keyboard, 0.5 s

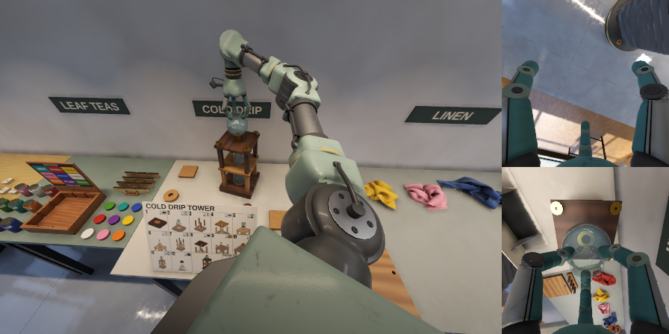R -62 329 670, 0 100 1, 74 -1 67, 42, tips 0 -26 146, 26 15 146, -26 16 145. L -355 324 -496, 0 100 0, 55 0 84, 142, tips 0 82 147, 71 -41 147, -71 -41 147. Base. Head -57 43. Camera 774, 0 69 73, 100 0 0

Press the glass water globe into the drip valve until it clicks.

R> f9 x15
